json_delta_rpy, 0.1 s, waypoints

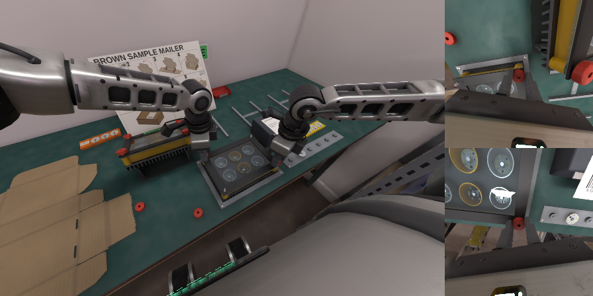R 298 -298 71, 0 0 -100, 45 -89 0, 24. L 412 -89 71, 0 0 -100, 96 -28 0, 25. Base. Head -23 50. Camera 111 -30 459, 59 -25 -77, -39 -92 0

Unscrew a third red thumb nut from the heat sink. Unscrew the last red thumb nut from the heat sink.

{"right": {"position": {"x": -0.3, "y": -0.3, "z": -0.8}, "rotation": {"roll": 0.0, "pitch": 0.0, "yaw": -6.3}, "grip": 0.17}, "left": {"position": {"x": -0.3, "y": -0.4, "z": -0.5}, "rotation": {"roll": 0.0, "pitch": 0.0, "yaw": -6.3}, "grip": 0.17}, "base": {"forward": -0.2, "left": -0.1, "turn_left": 0.0}, "head": {"pan": 0.6, "tilt": -0.1}}
